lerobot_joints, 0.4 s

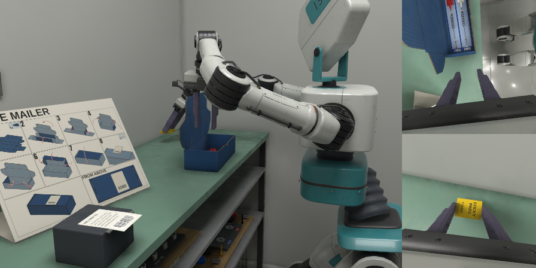R joints 102 25 -103 42 -85 59 15, 772 -290 926, 56 2 -83, 4 -100 0, 68. L joints 117 40 -83 99 -65 100 -22, 430 141 1038, 8 -17 -98, -99 -8 -7, 44. Torso joints 241. Base. Camera 20 1237 1249, 35 -91 -20, -93 -36 -1
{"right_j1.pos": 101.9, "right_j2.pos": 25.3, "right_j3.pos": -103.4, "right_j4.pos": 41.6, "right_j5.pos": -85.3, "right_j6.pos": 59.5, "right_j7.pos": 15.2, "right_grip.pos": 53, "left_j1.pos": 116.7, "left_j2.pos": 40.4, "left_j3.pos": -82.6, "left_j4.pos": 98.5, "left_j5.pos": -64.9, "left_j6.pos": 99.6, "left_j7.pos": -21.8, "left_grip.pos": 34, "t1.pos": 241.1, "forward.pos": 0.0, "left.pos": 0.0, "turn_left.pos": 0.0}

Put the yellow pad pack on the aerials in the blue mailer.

{"right_j1.pos": 103.4, "right_j2.pos": 25.0, "right_j3.pos": -103.4, "right_j4.pos": 42.6, "right_j5.pos": -85.4, "right_j6.pos": 60.9, "right_j7.pos": 16.4, "right_grip.pos": 39, "left_j1.pos": 116.7, "left_j2.pos": 40.5, "left_j3.pos": -82.6, "left_j4.pos": 98.7, "left_j5.pos": -64.9, "left_j6.pos": 99.6, "left_j7.pos": -21.7, "left_grip.pos": 34, "t1.pos": 241.2, "forward.pos": -0.1, "left.pos": 0.0, "turn_left.pos": 0.0}
